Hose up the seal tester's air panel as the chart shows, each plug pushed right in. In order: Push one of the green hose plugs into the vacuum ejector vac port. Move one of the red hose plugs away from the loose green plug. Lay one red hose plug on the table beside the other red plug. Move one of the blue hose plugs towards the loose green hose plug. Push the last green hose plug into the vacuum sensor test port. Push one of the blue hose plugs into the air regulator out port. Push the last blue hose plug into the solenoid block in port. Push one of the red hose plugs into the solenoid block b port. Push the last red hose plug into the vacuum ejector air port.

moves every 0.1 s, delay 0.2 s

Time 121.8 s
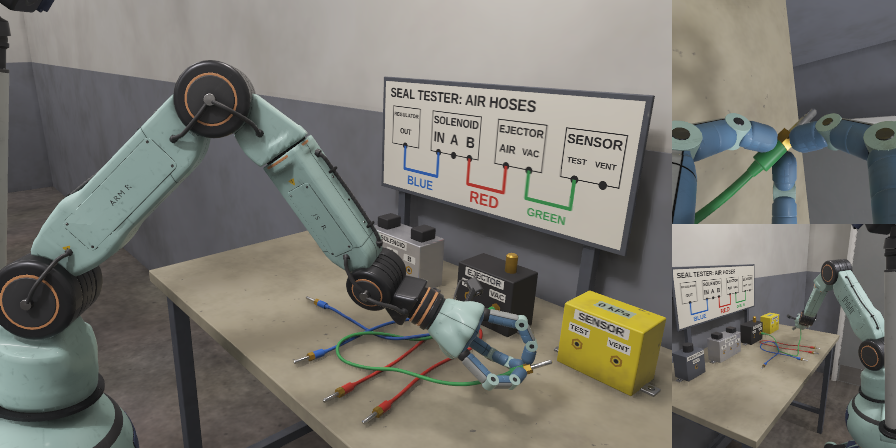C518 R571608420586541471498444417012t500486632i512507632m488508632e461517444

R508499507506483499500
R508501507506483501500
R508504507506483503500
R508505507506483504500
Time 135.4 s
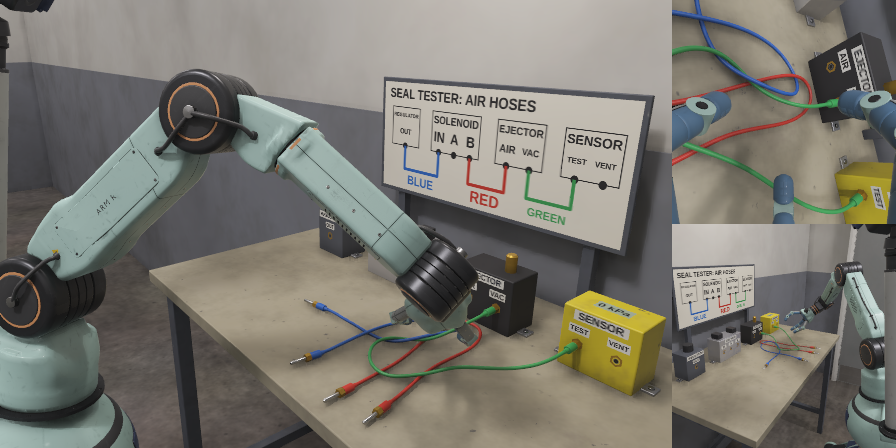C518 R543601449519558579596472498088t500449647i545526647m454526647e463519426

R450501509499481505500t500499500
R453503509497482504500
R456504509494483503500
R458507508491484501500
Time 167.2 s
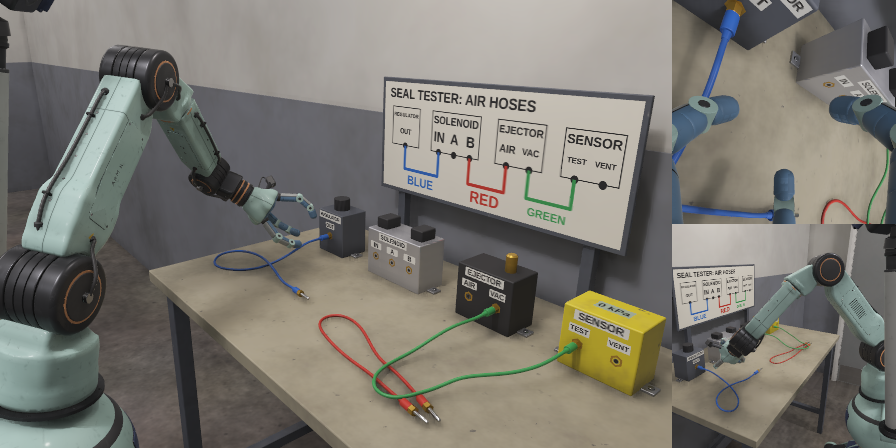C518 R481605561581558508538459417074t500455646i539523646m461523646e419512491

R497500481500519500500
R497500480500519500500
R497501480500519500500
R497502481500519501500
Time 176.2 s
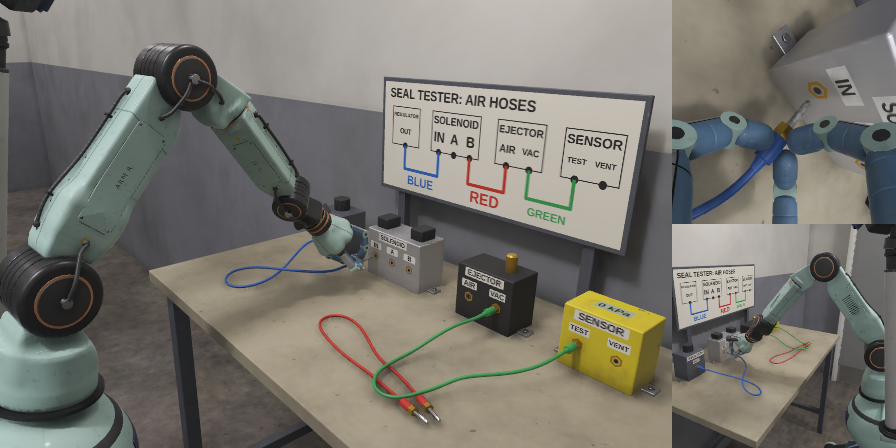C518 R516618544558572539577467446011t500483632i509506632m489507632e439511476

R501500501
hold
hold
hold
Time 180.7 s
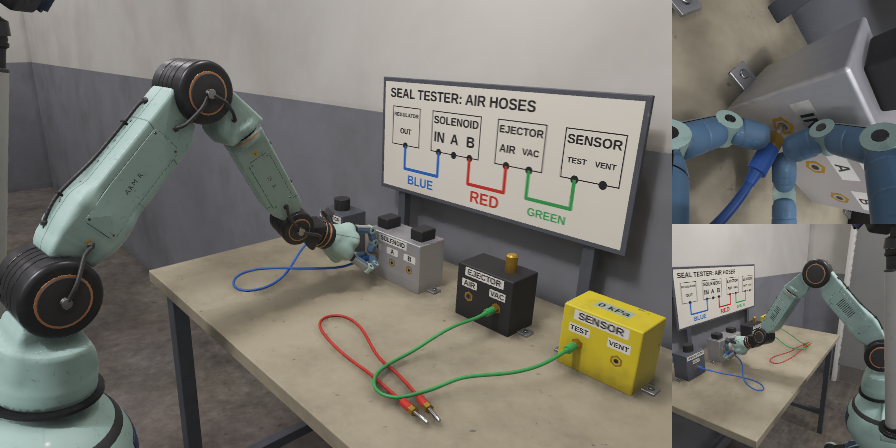C518 R524617550571549551570459441014t500480632i507505627m486508632e444517480

R499501499i507504504
R496502497499499501500
R493502495498498501500i503502502
R490502493497498501500i501501501
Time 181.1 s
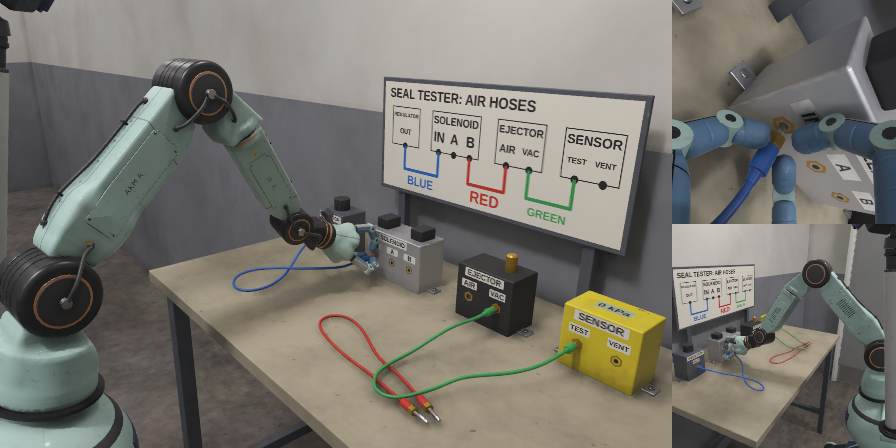C518 R524617550571549551570459441020t500481633i514508630m484509633e444517480

R489503493497497501500
R491502494497497501500
R493502495498498501500
hold
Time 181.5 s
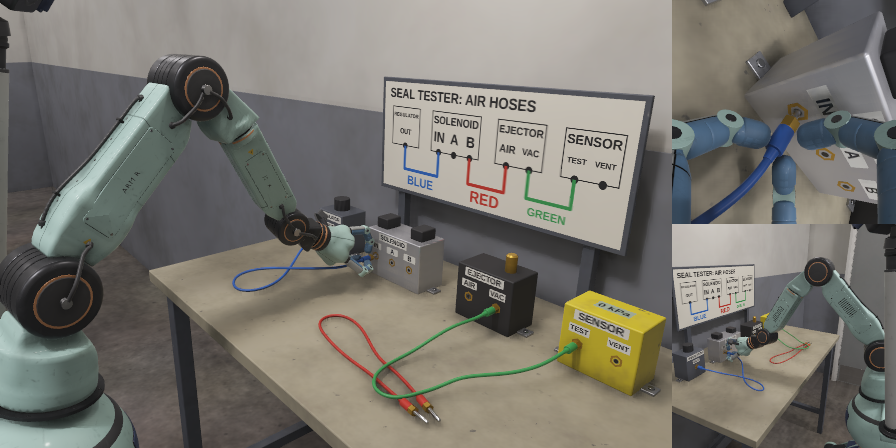C518 R519618547568552551573458446022t500481633i516510632m484509633e442515479

Ri501500500
Rt500503500i499499501m502499500
Rt500505500i496498501m504497500
Rt500505500m504497500
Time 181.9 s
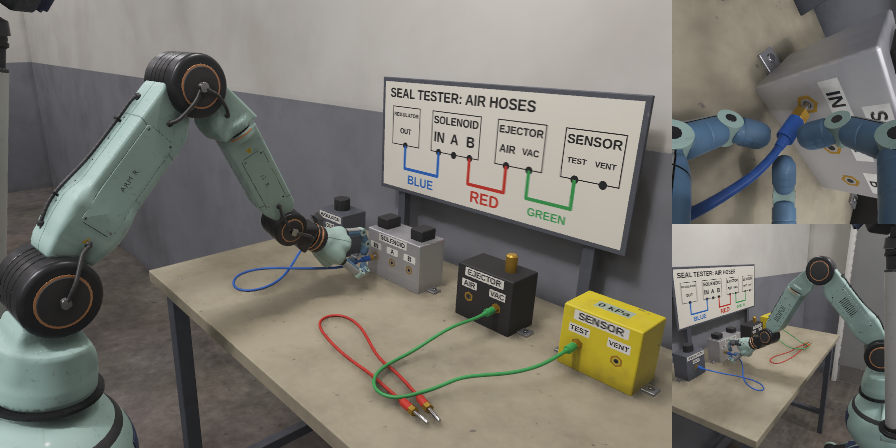C518 R518619546567554551574458448022t500481633i516510632m484509633e442514478

Rt500504500i495497500m505497500
Rt500504500i495497499m505498500
Rt500504500i495497500m505498500
Rt500500499i500499499m505497500
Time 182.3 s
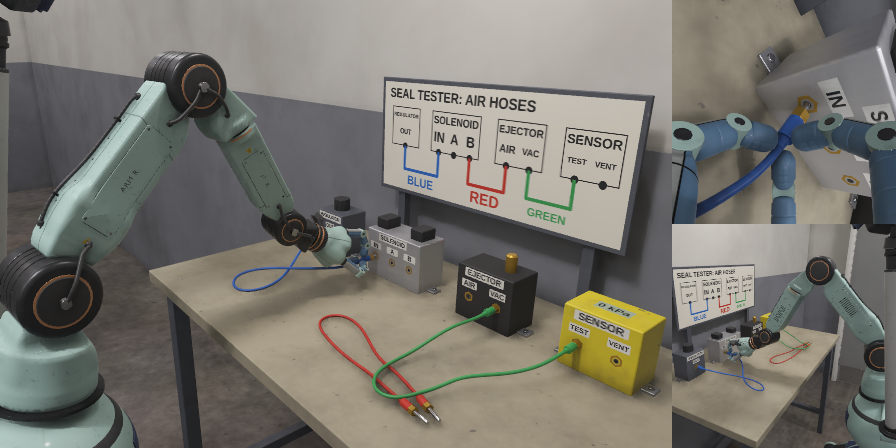C518 R518619546567554551574458448011t500487633i512507633m488506633e442514478

R502501501t500501499i498498498m501499499
R506501504t500505497i493496495m506497495
R508500506t500506497i492496496m506497495
R510500507t500505498i494497498m506497497
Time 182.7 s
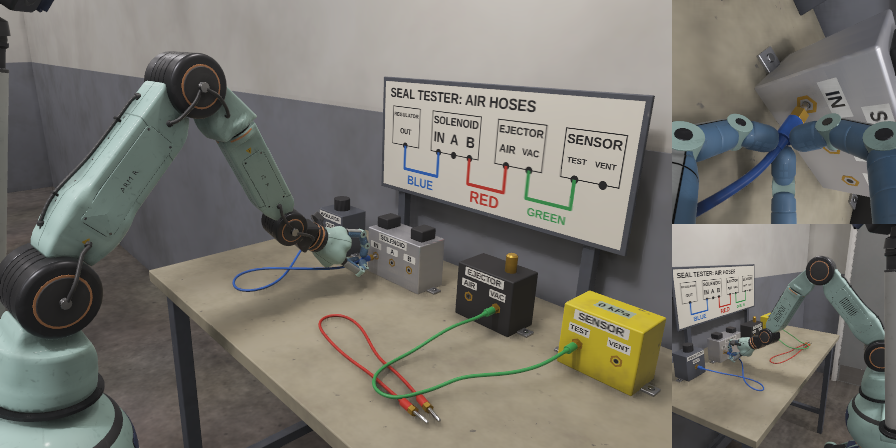C518 R518619546567554551574458448008t500487633i511506633m491505633e442514478

R512501509
R514501510i495497498
R511501508
R509502506
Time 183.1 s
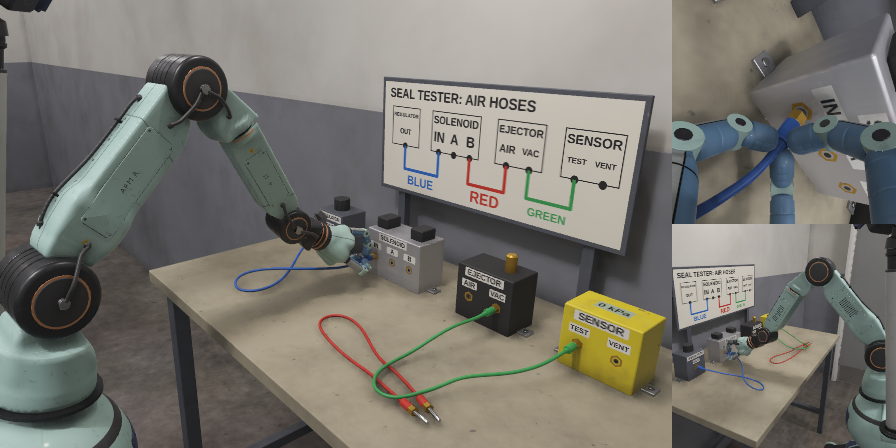C518 R520618548567554551574458448008t500487633i510506632m489505632e443515479

R507502505500500500500
Rt500507496i495497498m508498497
R506502505i494497497m509497496
R504502503
R500502501t500508495i492496496m511496495
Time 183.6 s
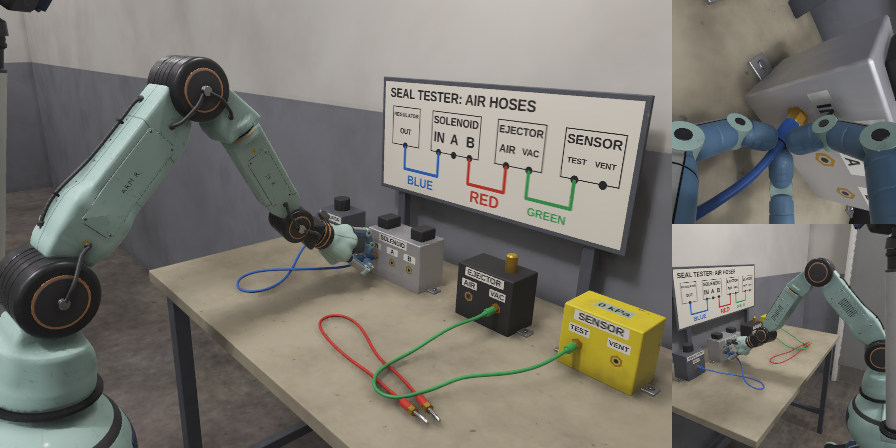C518 R521618548567554551574458448008t500486634i509505631m489504632e443516479

R499502499
R498502499t500509493i491495494m512495493
R498502499
Rt500508495i491495494m509496494
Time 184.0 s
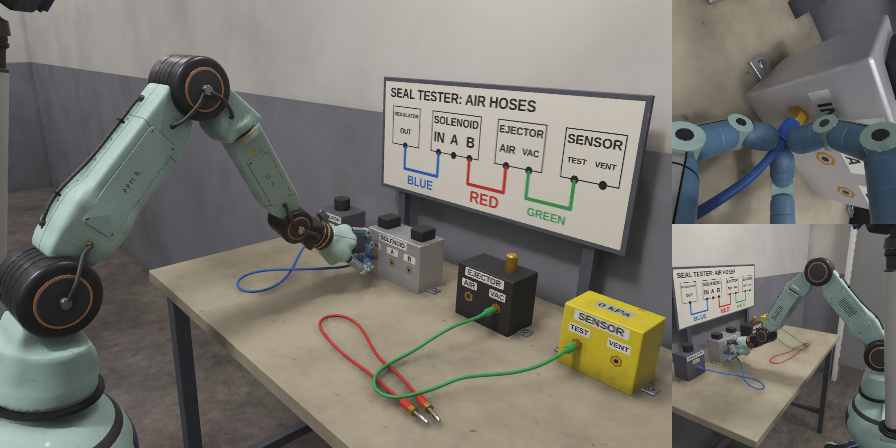C518 R521618548567554551574458448008t500487634i510506632m490505633e443515479

Rt500504497i495497497m505497497
hold
Rt500504497
Rt500502497i497498497m503498497
Rt500496499i503501499m497502499
Rt500491501i508504500m492505500
Rt500490501i508505500m490505500
Rt500494500i507504501
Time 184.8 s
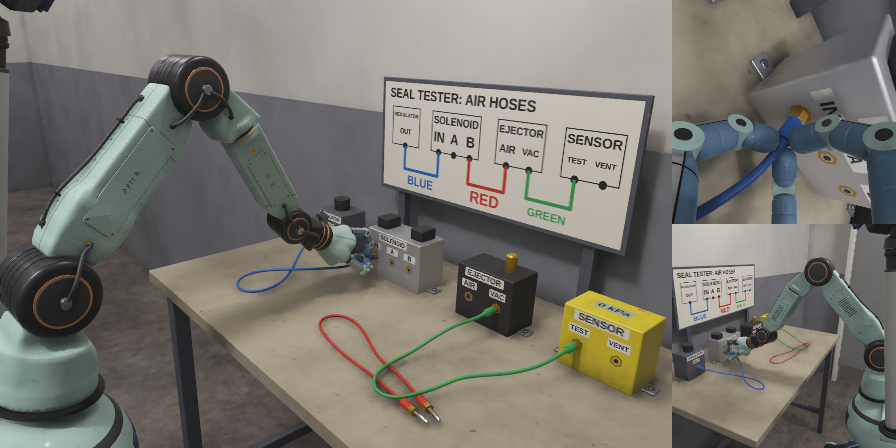C518 R520618548567554551574458448008t500487632i511507632m490506632e443515479

hold
Ri501501500
hold
hold
hold
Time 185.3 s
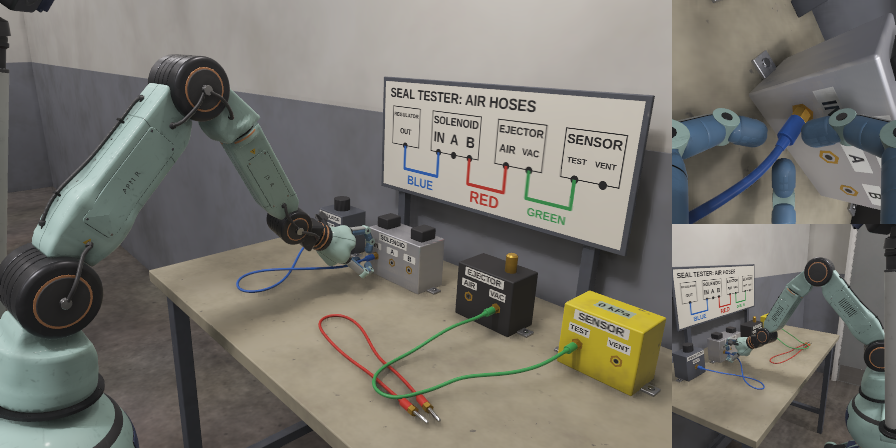C518 R520619548567554551574458448028t500478633i519511632m481511633e443515479

R497498497
R493495495
R489492491
R486490487500501500500
R486489484500504500500
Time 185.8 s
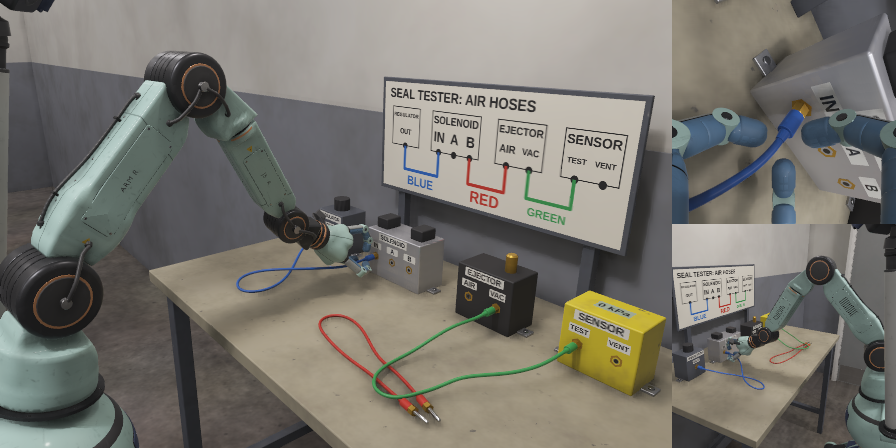C518 R518617546567554551574458448028t500478633i519511632m481511633e442514478

R490488482499508501500t500499500i501500500
R495487481499513501500
R499488479499516501500
R501488478499517501500
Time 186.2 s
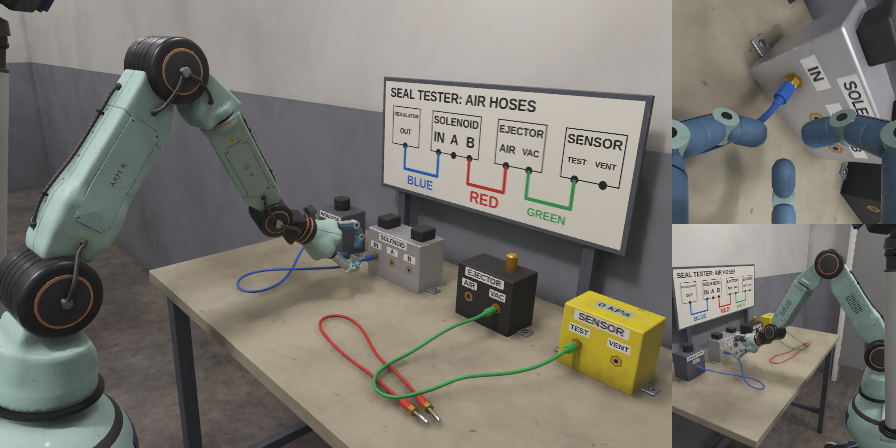C518 R513613540570554547571458443028t500478633i519511632m481511633e436508473

R502488477499518502500m500501500
R502490477499519502500
R502491478499519501500
R502494477499519500500
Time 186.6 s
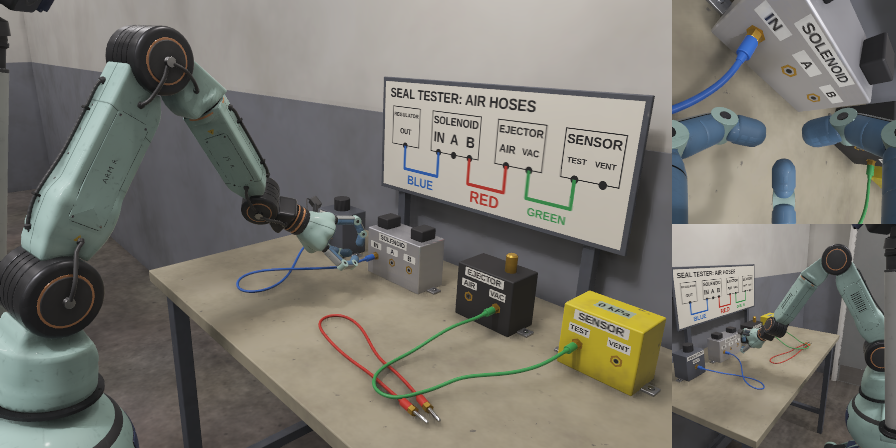C518 R514607528578557526554459426029t500477633i520511632m481511633e431504470

R502497475500519500500
R502499475500518500500
R502500475499518500500
R502500475499519500500
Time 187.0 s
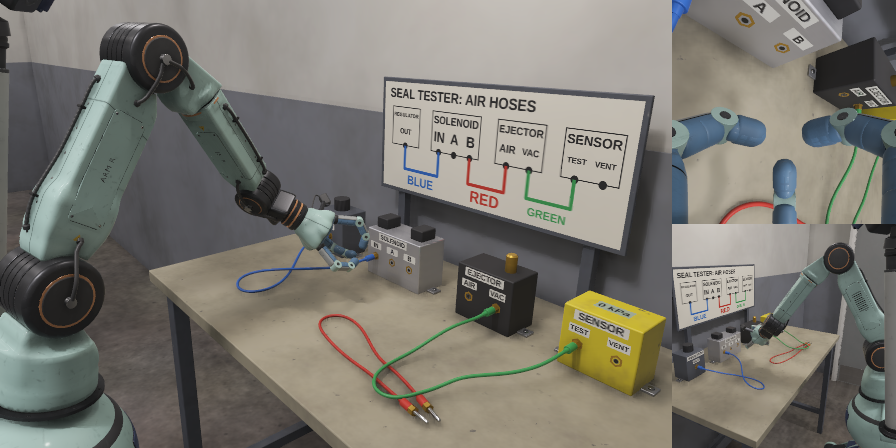C518 R515605517582557503531460414030t500477633i520511632m481512633e429503470

R503500475500519500500
R503500475500518500500
R503500475500518500500
R503500475499518500500
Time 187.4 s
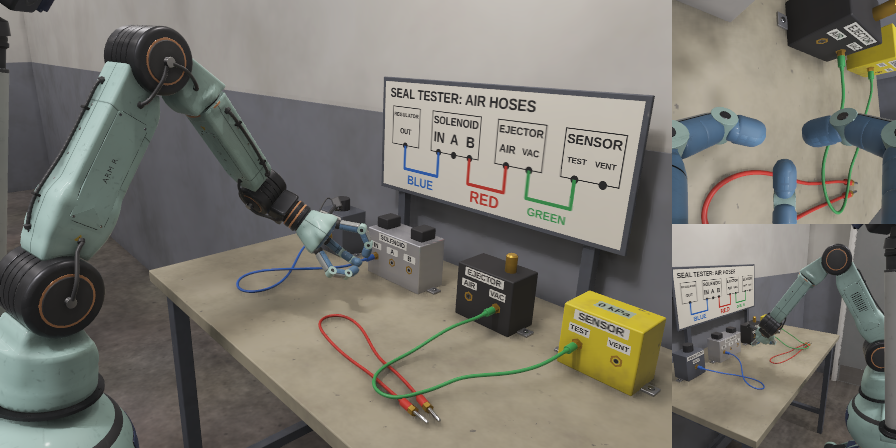C518 R516605505579558480507460409030t500477633i520511632m481512633e430504471

R503500474499519500500
R502501476501518501500
R502503478502517502500
R503505479504515504500
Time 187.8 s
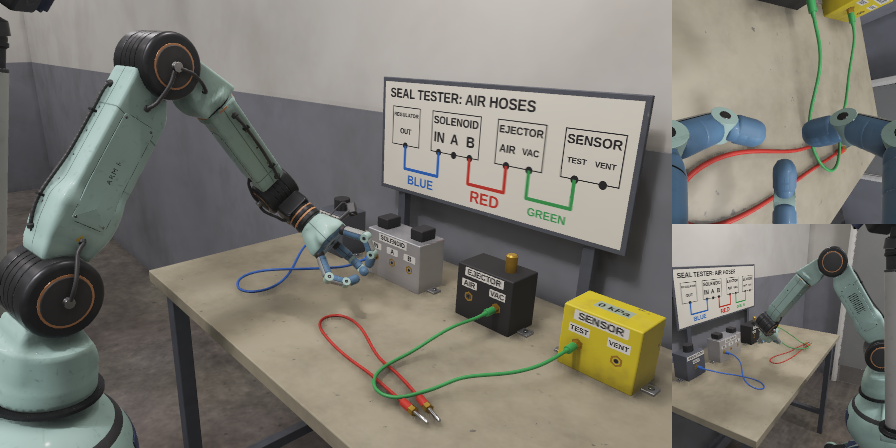C518 R516605495572558462485459410030t500477633i520511632m481512633e433506472

R503507482506514506500
R503509483508514507500
R502510484509513507500
R502509484510512508500
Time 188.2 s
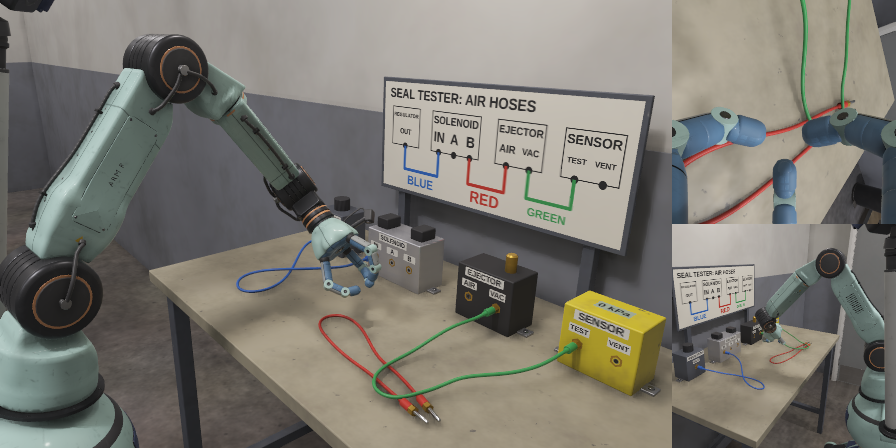C518 R517608484556566450464464414030t500477633i520511632m481512633e436507472

R502509484510512508500
R503510484510513508500
R503510484510513508500
R503511485510513507500
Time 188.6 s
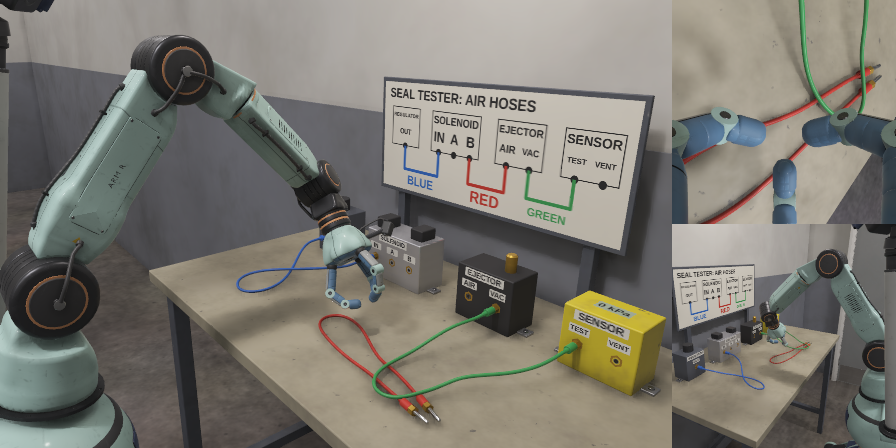C518 R518612477537579452452472417030t500477633i520511632m481512633e440508468

R502513487509513506500
R501516491507514505500
R501519496506515503500
R501520498504513502500
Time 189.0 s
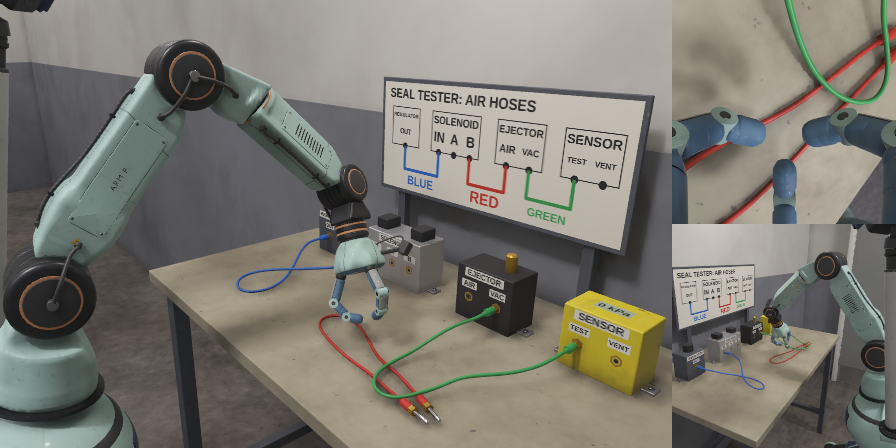C518 R518618471519589458438478425030t500477633i520511632m481512633e445510465

R501518499503509501500
R500517500
R500514500500501500500
R500510500
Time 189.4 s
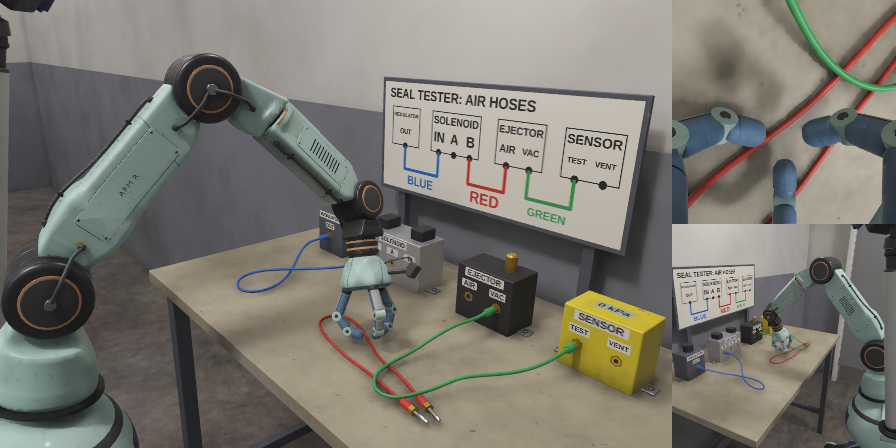C518 R518626470510591461427480435030t500477633i520511632m481512633e451514466

R500506500
hold
R499503500
Rm498499500
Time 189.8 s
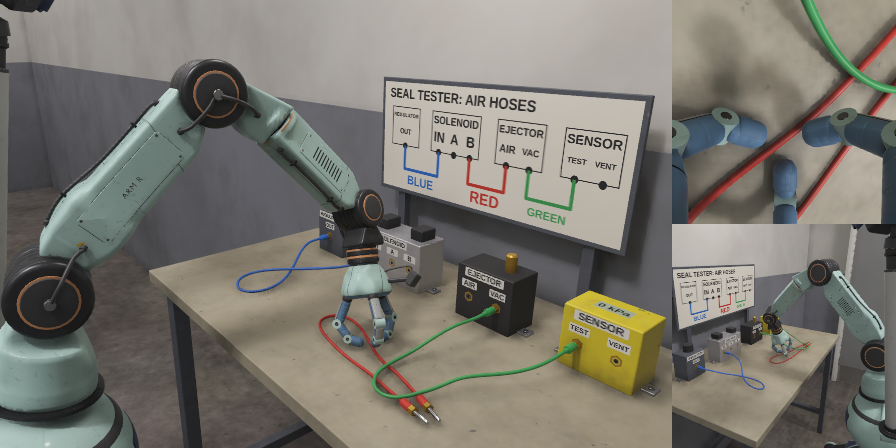C518 R518630471510591460426480435029t500478632i520511632m481512632e453516467

Rt500498502m498499501
Rt500503502i496498500m502497501
hold
Rt500504501i496498500m503497501
Rt500503500i496498500m503497500
Ri496498500m503497500
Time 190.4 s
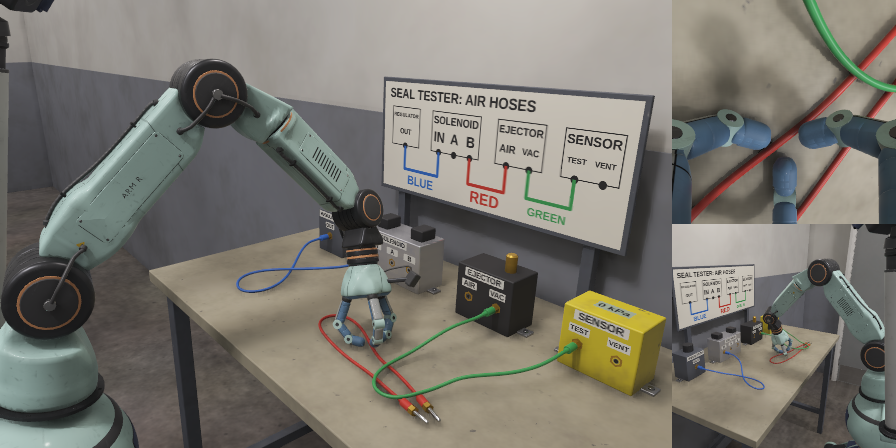C518 R518630471510591461426480435022t500482632i517510632m484510632e453516467

R497502502t500503501i496497500m503498501
R494501506i496497500m503498501
R489500512500499500500t500503501i496497500m503498501
R485500517500498500500t500503501i496498500m503497501
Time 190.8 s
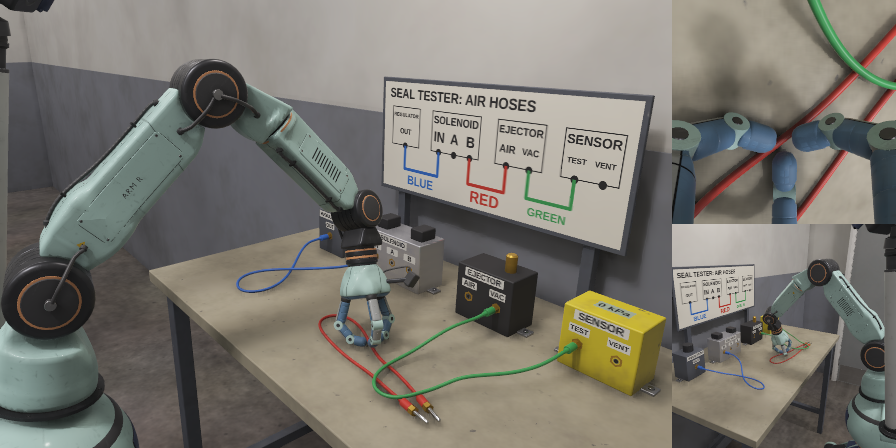C518 R518630471510591460427480435014t500485631i513508632m488508632e453516467

R484500520500496500500t500504500i496498500m504497500
R484499522500495500500t500504500i496498500m504497500
R484499523500494501500t500505500i496498500m504498500
R485500524500494501500t500505500i496497500m505497499
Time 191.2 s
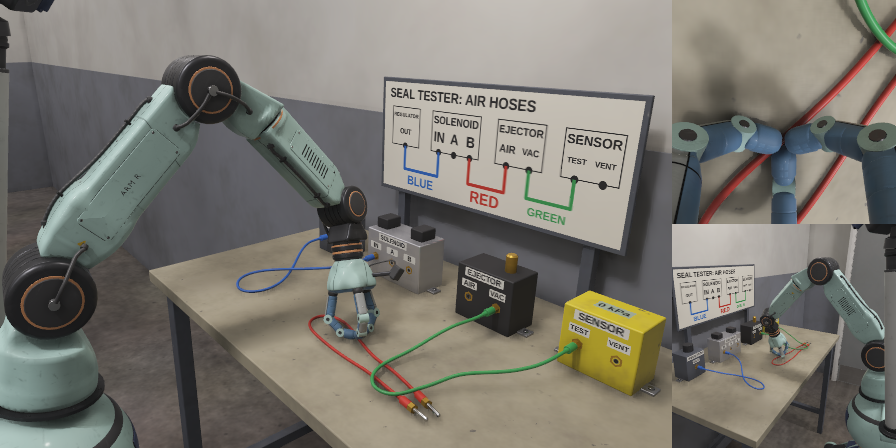C518 R512630478511591461429480433004t500489632i509505633m492505633e450515470

R486501524500493500500t500506499i495497499m506496498
R486501524500492500500t500507499i495497499m502498498
R487501525500492500500t500503498i497498498m503497497
R487501525500491500500t500505496i494496495m507494494
